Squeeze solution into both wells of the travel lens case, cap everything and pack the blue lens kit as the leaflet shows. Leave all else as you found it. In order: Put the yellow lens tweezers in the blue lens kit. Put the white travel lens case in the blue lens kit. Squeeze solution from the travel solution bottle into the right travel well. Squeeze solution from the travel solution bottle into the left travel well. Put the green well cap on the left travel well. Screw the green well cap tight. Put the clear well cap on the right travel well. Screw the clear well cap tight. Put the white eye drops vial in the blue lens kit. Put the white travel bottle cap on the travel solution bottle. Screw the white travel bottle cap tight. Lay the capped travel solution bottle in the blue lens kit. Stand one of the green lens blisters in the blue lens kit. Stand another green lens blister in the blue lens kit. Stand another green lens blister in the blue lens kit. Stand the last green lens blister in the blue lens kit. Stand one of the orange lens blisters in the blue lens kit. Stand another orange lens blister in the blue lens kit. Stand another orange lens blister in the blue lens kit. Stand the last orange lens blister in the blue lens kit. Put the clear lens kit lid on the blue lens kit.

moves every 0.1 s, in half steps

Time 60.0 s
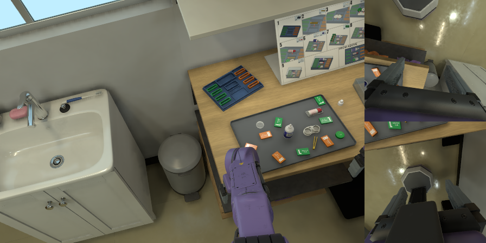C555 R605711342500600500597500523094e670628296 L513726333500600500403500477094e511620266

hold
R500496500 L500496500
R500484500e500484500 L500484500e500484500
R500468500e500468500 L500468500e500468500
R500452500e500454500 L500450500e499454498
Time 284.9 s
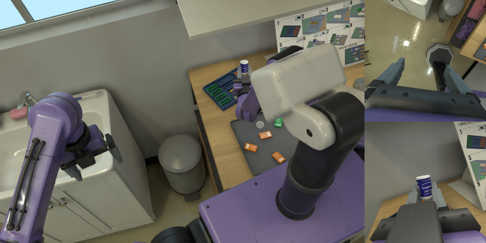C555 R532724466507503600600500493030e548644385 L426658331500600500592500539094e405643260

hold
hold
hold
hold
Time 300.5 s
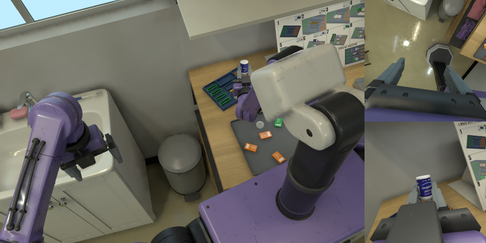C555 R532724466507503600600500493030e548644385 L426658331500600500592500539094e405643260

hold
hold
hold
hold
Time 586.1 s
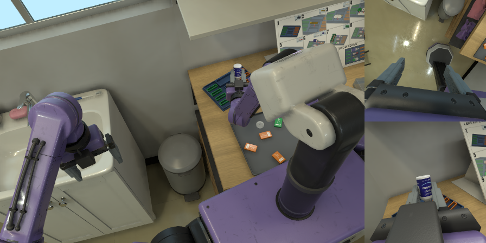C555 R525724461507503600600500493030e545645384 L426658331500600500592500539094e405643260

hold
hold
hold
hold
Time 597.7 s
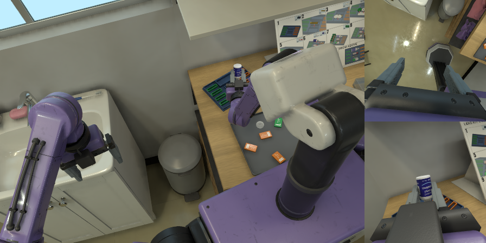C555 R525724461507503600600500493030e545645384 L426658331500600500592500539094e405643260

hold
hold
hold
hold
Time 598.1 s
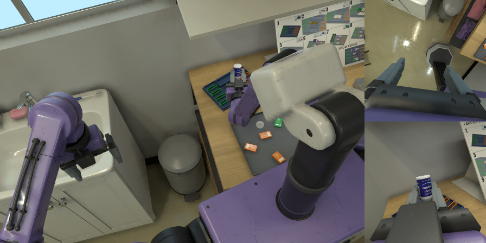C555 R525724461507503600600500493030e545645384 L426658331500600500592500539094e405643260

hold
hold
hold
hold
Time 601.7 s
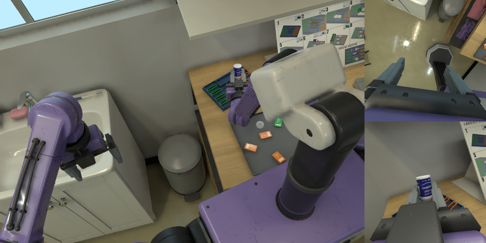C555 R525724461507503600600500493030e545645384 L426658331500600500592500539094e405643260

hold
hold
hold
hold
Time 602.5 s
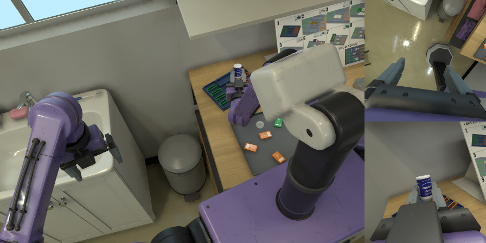C555 R525724461507503600600500493030e545645384 L426658331500600500592500539094e405643260

hold
hold
hold
hold
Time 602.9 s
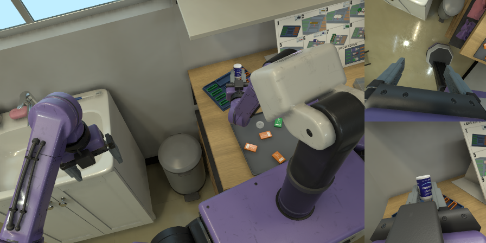C555 R525724461507503600600500493030e545645384 L426658331500600500592500539094e405643260

hold
hold
hold
hold
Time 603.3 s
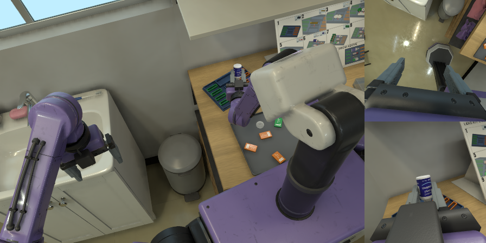C555 R525724461507503600600500493030e545645384 L426658331500600500592500539094e405643260

hold
hold
hold
hold
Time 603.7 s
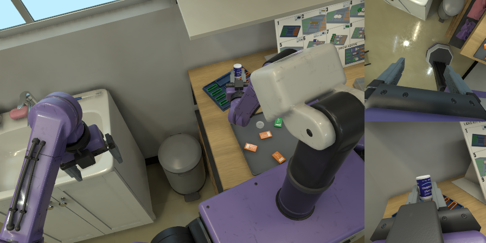C555 R525724461507503600600500493030e545645384 L426658331500600500592500539094e405643260

hold
hold
hold
hold
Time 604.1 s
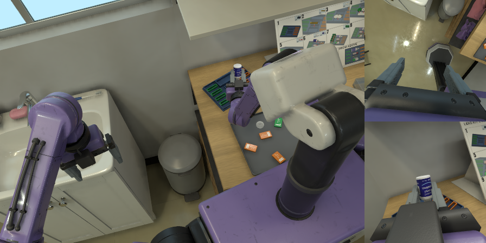C555 R525724461507503600600500493030e545645384 L426658331500600500592500539094e405643260

hold
hold
hold
hold
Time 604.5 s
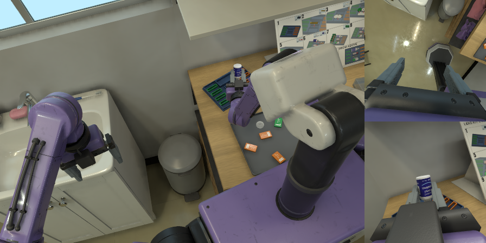C555 R525724461507503600600500493030e545645384 L426658331500600500592500539094e405643260

hold
hold
hold
hold
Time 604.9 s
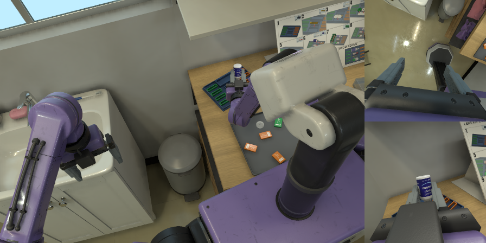C555 R525724461507503600600500493030e545645384 L426658331500600500592500539094e405643260

hold
hold
hold
hold
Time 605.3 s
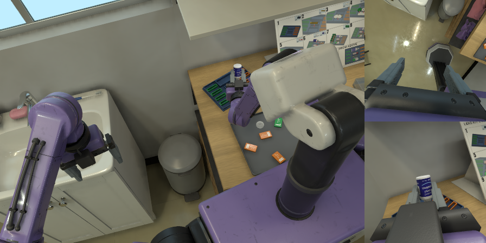C555 R525724461507503600600500493030e545645384 L426658331500600500592500539094e405643260

hold
hold
hold
hold
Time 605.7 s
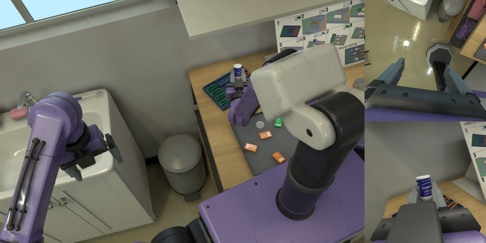C555 R525724461507503600600500493030e545645384 L426658331500600500592500539094e405643260

hold
hold
hold
hold
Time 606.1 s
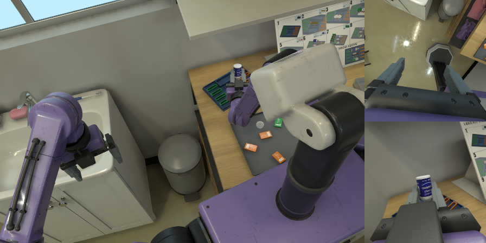C555 R525724461507503600600500493030e545645384 L426658331500600500592500539094e405643260

hold
hold
hold
hold
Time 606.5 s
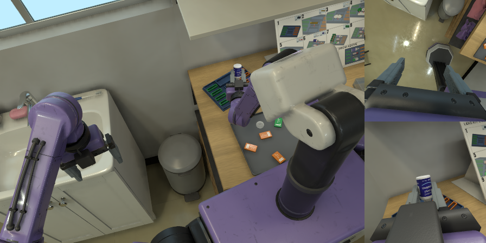C555 R525724461507503600600500493030e545645384 L426658331500600500592500539094e405643260

hold
hold
hold
hold
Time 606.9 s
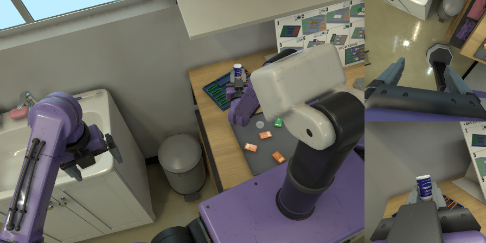C555 R525724461507503600600500493030e545645384 L426658331500600500592500539094e405643260

hold
hold
hold
hold
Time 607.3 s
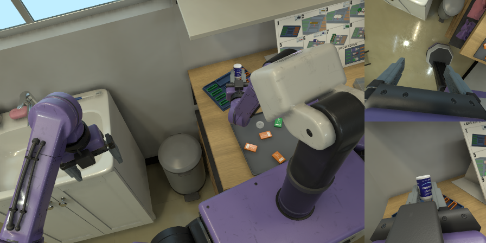C555 R525724461507503600600500493030e545645384 L426658331500600500592500539094e405643260

hold
hold
hold
hold
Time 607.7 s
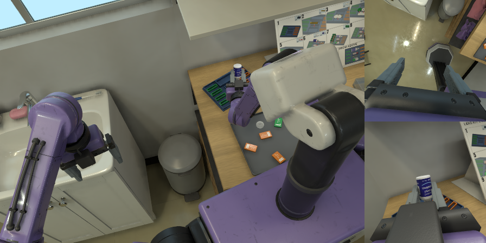C555 R525724461507503600600500493030e545645384 L426658331500600500592500539094e405643260

hold
hold
hold
hold
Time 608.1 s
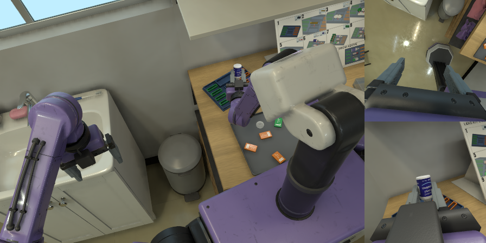C555 R525724461507503600600500493030e545645384 L426658331500600500592500539094e405643260

hold
hold
hold
hold
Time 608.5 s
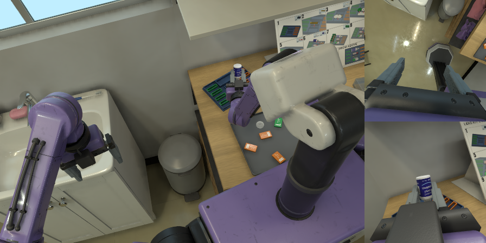C555 R525724461507503600600500493030e545645384 L426658331500600500592500539094e405643260

hold
hold
hold
hold
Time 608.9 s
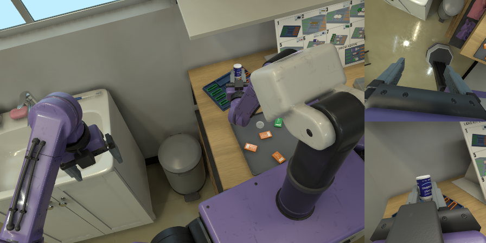C555 R525724461507503600600500493030e545645384 L426658331500600500592500539094e405643260

hold
hold
hold
hold
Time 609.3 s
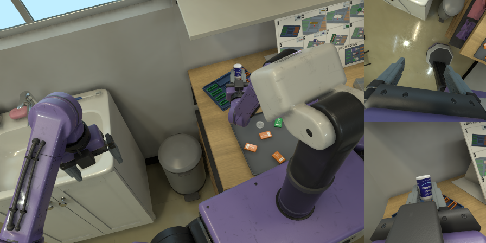C555 R525724461507503600600500493030e545645384 L426658331500600500592500539094e405643260

hold
hold
hold
hold
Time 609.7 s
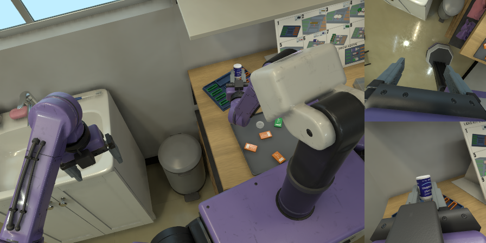C555 R525724461507503600600500493030e545645384 L426658331500600500592500539094e405643260

hold
hold
hold
hold
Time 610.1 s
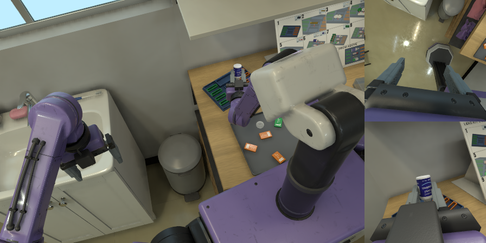C555 R525724461507503600600500493030e545645384 L426658331500600500592500539094e405643260

hold
hold
hold
hold
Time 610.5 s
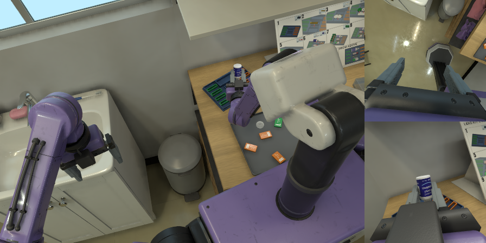C555 R525724461507503600600500493030e545645384 L426658331500600500592500539094e405643260

hold
hold
hold
hold
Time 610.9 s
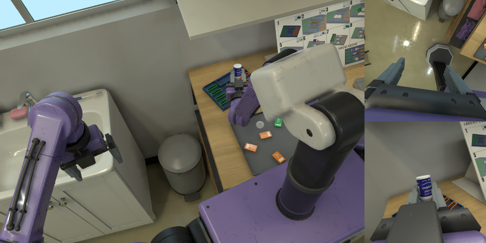C555 R525724461507503600600500493030e545645384 L426658331500600500592500539094e405643260

hold
hold
hold
hold
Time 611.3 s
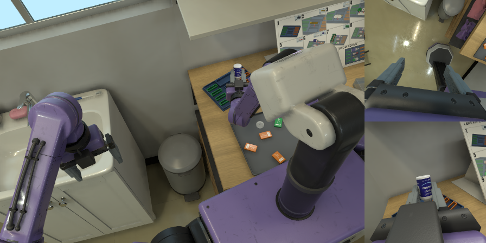C555 R525724461507503600600500493030e545645384 L426658331500600500592500539094e405643260

hold
hold
hold
hold
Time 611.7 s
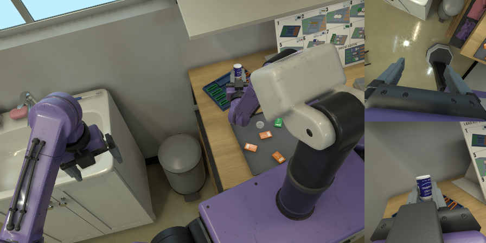C555 R525724461507503600600500493030e545645384 L426658331500600500592500539094e405643260

hold
hold
hold
hold
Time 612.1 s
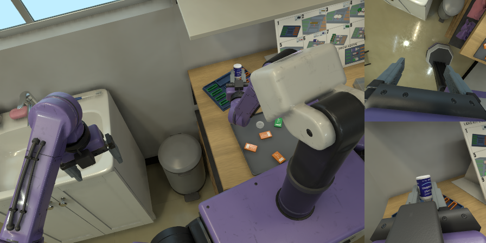C555 R525724461507503600600500493030e545645384 L426658331500600500592500539094e405643260

hold
hold
hold
hold
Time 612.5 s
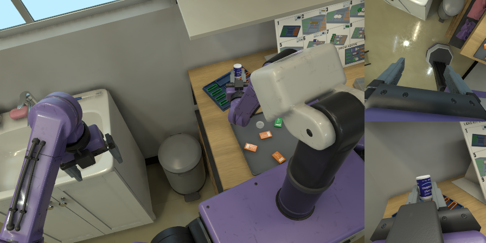C555 R525724461507503600600500493030e545645384 L426658331500600500592500539094e405643260

hold
hold
hold
hold
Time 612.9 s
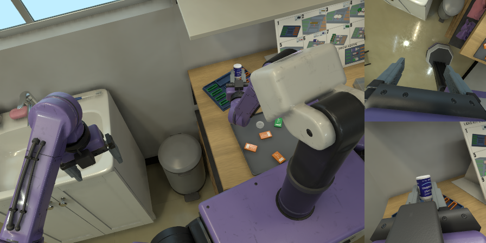C555 R525724461507503600600500493030e545645384 L426658331500600500592500539094e405643260

hold
hold
hold
hold
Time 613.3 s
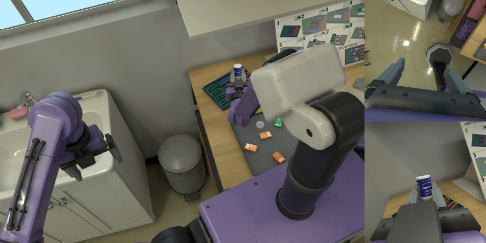C555 R525724461507503600600500493030e545645384 L426658331500600500592500539094e405643260

hold
hold
hold
hold
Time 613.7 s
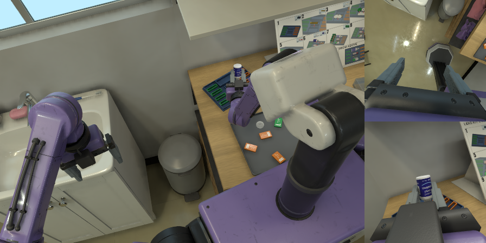C555 R525724461507503600600500493030e545645384 L426658331500600500592500539094e405643260

hold
hold
hold
hold
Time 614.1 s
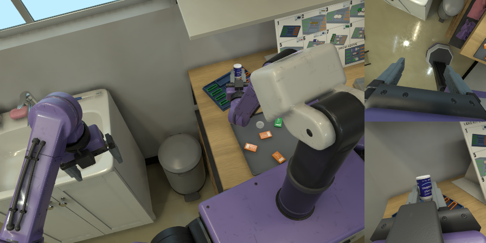C555 R525724461507503600600500493030e545645384 L426658331500600500592500539094e405643260

hold
hold
hold
hold
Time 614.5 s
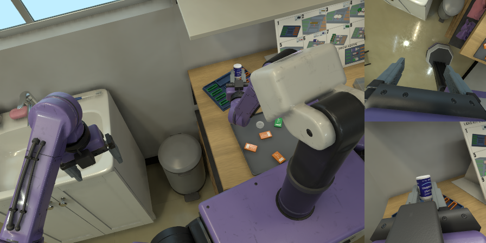C555 R525724461507503600600500493030e545645384 L426658331500600500592500539094e405643260

hold
hold
hold
hold
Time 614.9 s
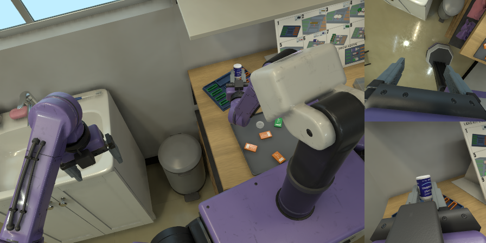C555 R525724461507503600600500493030e545645384 L426658331500600500592500539094e405643260

hold
hold
hold
hold
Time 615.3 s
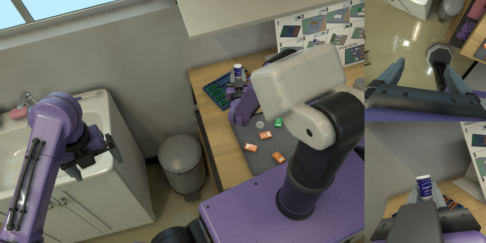C555 R525724461507503600600500493030e545645384 L426658331500600500592500539094e405643260

hold
hold
hold
hold
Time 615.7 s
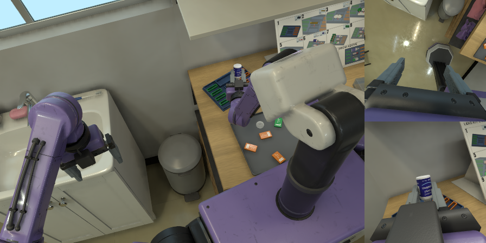C555 R525724461507503600600500493030e545645384 L426658331500600500592500539094e405643260

hold
hold
hold
hold
